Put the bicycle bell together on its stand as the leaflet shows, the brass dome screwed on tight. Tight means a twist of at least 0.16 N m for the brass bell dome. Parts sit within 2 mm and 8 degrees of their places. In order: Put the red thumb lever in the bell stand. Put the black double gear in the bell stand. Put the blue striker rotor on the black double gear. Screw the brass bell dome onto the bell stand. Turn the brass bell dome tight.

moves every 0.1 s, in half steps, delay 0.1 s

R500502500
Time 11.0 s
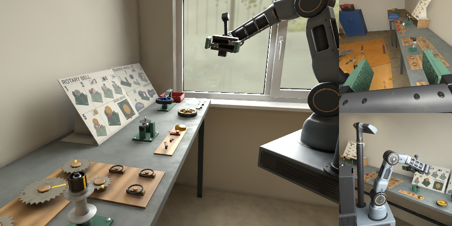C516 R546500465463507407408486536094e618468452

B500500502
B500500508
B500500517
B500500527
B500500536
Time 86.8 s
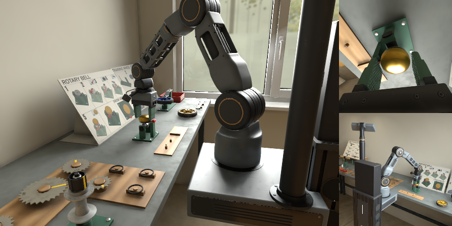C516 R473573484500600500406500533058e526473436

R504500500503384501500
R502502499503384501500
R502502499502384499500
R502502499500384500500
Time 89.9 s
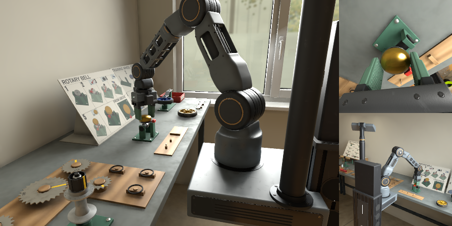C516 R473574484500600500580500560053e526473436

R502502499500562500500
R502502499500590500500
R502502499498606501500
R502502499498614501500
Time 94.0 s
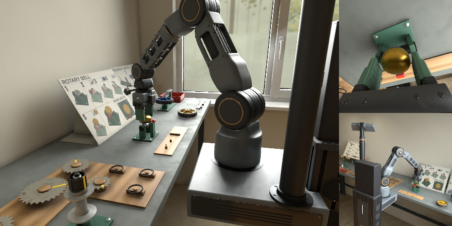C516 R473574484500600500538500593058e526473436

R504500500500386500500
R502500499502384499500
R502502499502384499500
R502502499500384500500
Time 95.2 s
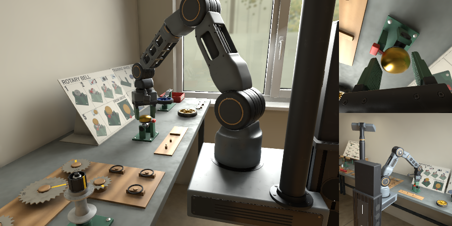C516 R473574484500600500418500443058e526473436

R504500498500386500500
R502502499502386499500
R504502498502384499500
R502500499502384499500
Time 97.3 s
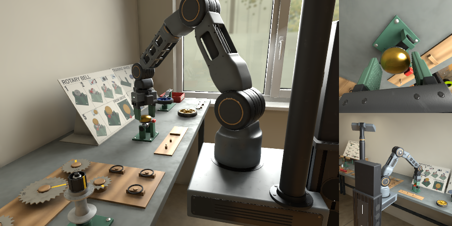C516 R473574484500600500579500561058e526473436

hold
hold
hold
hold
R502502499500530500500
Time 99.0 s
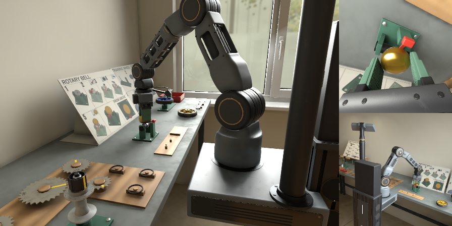C516 R473574484500600501518501402053e526473436

R502502499496618502500
R502502499496616502500
R502502499496616502500
R502502499499614503500
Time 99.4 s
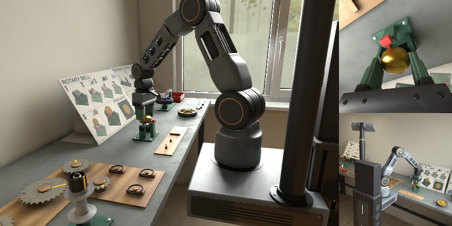C516 R473574484501600500431501428052e526473436

R502502499499616503500
R502504499498616501500
R502504499498616501500
R502506499498616501500
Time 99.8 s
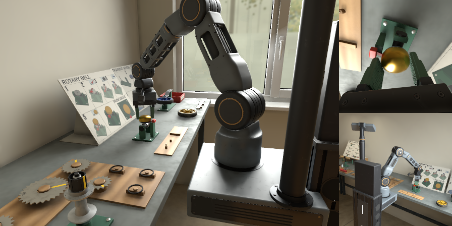C516 R473573484500600500400500503051e526473436

R502506499498616501500
R502506499498616501500
R502506499500616500500
R502506499500614500500
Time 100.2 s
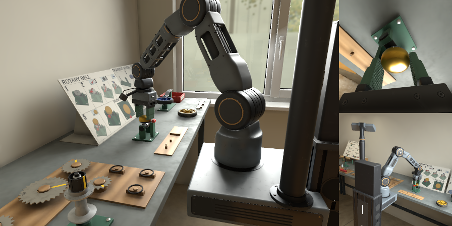C516 R473573484500600500427500569051e526473436

R502506499498616501500
R502506499498616501500
R502506499498614501500
R502506499500598500500
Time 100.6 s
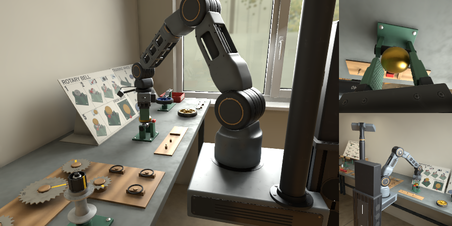C516 R473573484500600500512500599051e526473436

R502506499500580500510
R502506499498546501507
R502506499498518501500
hold
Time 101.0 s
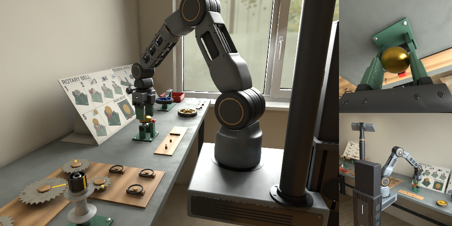C516 R473573484500600500555500583051e526473436

hold
hold
hold
hold
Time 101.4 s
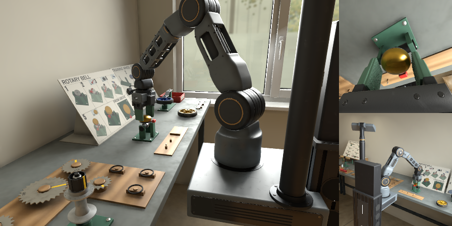C516 R473574484500600500556500583058e526474436

R504500500500476500500
R504498500502448499500
R504500500503418501500
R502500499501398502500
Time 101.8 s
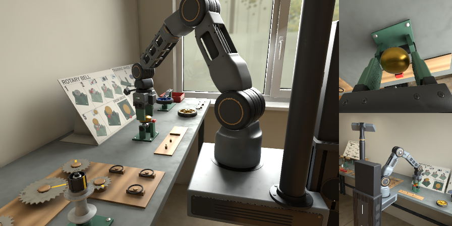C516 R473574484500600500526500597058e526473436

R502502499500390500500
R502502499502388499500
R501502497502388499500
R502500499500388500500
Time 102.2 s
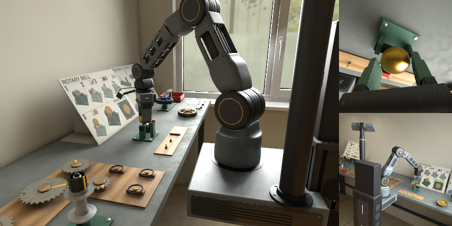C516 R473574484500600500458500591058e526473436

R502500499500388500500
R504500500502388499500
R504500498502386499500
R502502499500386500500
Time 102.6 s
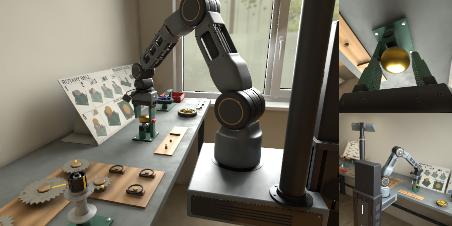C516 R473573484500600500402500522058e526473436

R502502499500388500500
R502502499500388500500
R504500498502388499500
R502500499502388499500
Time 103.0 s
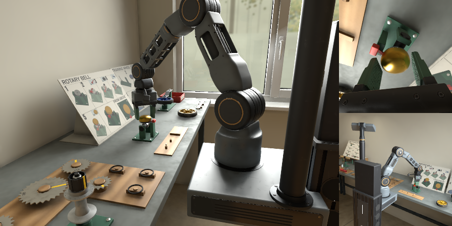C516 R473574484500600500411500454058e526473436

R502500499500388500500
R502502499500388500500
R504502500500386500500
R504502500503390501500
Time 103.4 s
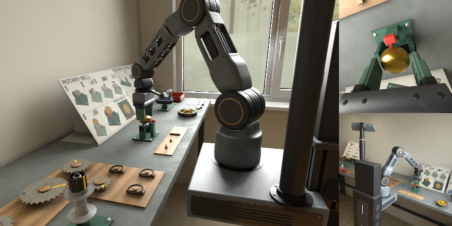C516 R473574484500600500472500404058e526473436

R502502499503406501500
R502502499500430500500
R502506499500462500500
R504508500500486500500
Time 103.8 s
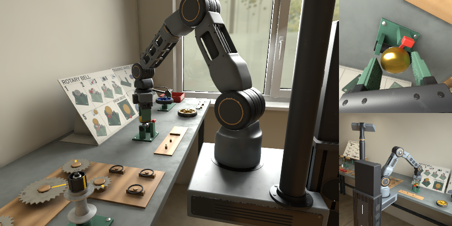C516 R473574484500600500532500405058e526473436

R504508498
R502504499
hold
R502500499500500500487
hold
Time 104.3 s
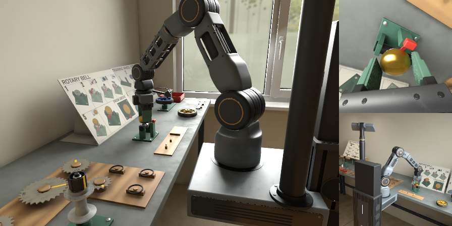C516 R473575484500600500534500406058e525474436

hold
hold
hold
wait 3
R504500498500506500500
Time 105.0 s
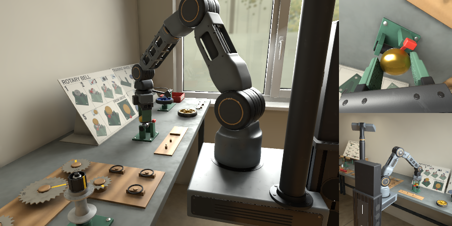C516 R473575484500600500534500406053e525474436

R504500498500516500500
R504500498500548500500
R504500498500580500500
R504500498498594501500
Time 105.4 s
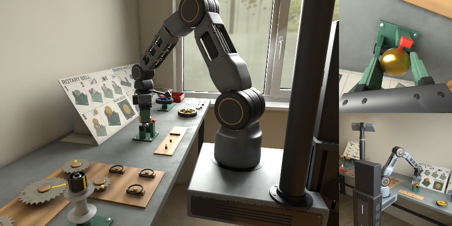C516 R473575484500600500511500401053e525474436

R504500498498596501500
R504500498498588501500
R504500498498576501500
R504500498498562501500
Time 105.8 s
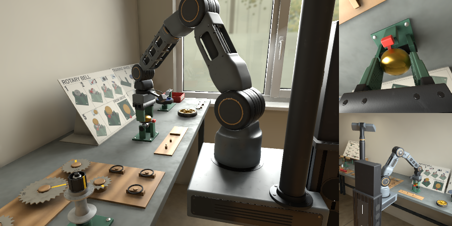C516 R473575484500600500449501414053e525474436

R504500498498550501500
R504500498498538501500
R504500498498528501500
R504500498499516503500
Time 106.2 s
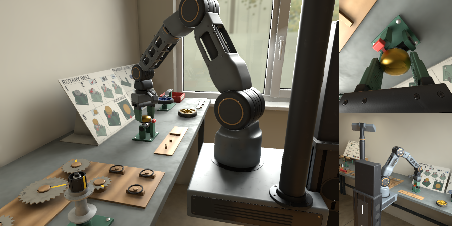C516 R473575484501600500424501435053e525474436

hold
R504500498498502501500
R504500498498502501500
hold
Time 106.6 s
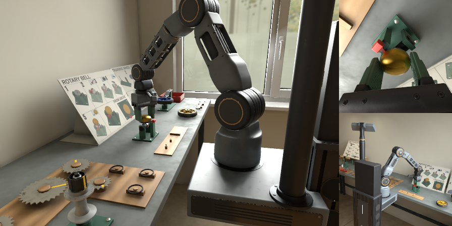C516 R473575484501600500421501439053e525474436

R504500498499502503510
hold
hold
hold
hold
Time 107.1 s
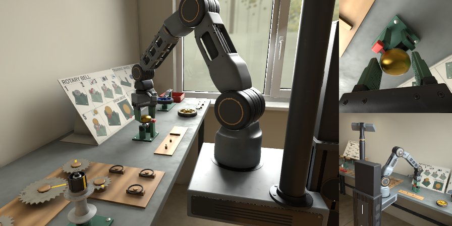C516 R473575484500600500421500439063e525474436

R502502499500500500500
R502500499
R502494499
R502488499
R502476499
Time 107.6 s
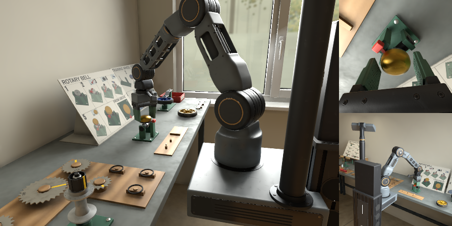C516 R473574484500600500421500439063e526474436

R505464498
R513454490
R522448481
R531448472
